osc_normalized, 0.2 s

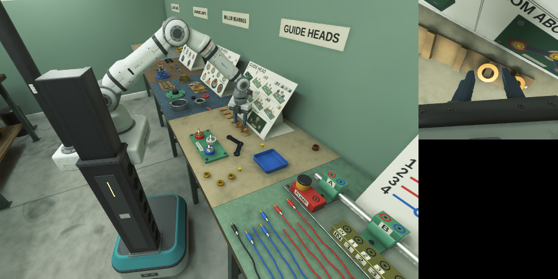R 145 -610 32, -1 0 -100, -65 -76 1, 45. Base. Camera -805 -400 637, 80 -3 -59, -8 -99 -6

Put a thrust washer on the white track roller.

[0.002, 0.002, -0.034, 0.000, 0.000, 0.000, 0.18, 0.000, 0.000, 0.000]
